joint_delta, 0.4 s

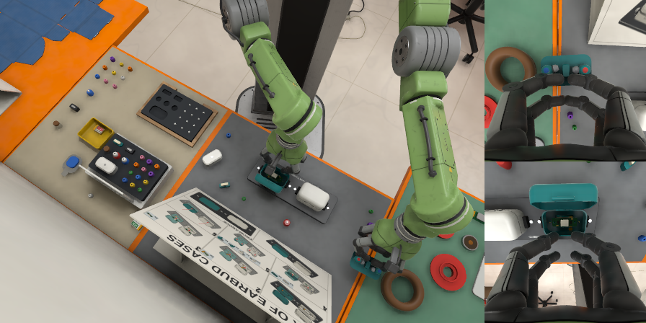R joints -25 -17 56 65 132 131 -88, 436 -31 64, 0 0 -100, -42 -91 0, 18, tips 18 -17 146, 18 17 146, -18 16 147, -18 -17 147. L joints 4 9 55 27 35 -89 86, 651 198 63, 28 -14 -95, -43 -90 0, 4, tips 19 11 131, 18 -10 131, -18 -6 130, -18 6 130. Torso joints 780. Base. Camera 741 -102 853, -35 -4 -94, -11 99 0

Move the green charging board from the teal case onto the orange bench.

R504509489495507489505499t500501500i500500500m500500500r500500500 L500498501501500499501496t500496498i502506496m500504498r500496497
